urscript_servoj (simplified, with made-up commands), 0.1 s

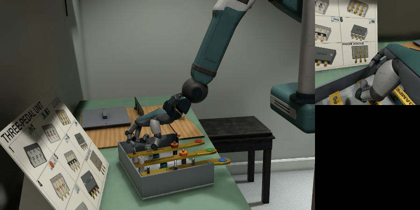R joints -89 45 111 -26 46, 39 616 867, -43 35 -83, 60 80 3, 22, tips 17 22 107, 17 73 107, 7 44 74. Torso joints 640. Base. Camera -915 609 1261, 96 -5 -27, -7 -100 -4
servoj([-1.5479, 0.7836, 1.9382, -0.4507, 0.8091])
rq_move(198)
set_thumb([0.017, 0.022, 0.107])
set_index([0.017, 0.073, 0.107])
set_middle([0.007, 0.044, 0.074])
set_torso([0.640])
set_base([0.000, 0.000, 0.0000])

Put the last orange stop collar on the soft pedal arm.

servoj([-1.5442, 0.7845, 1.9374, -0.4508, 0.8085])
set_index([0.016, 0.073, 0.107])
set_base([0.009, 0.000, 0.0146])
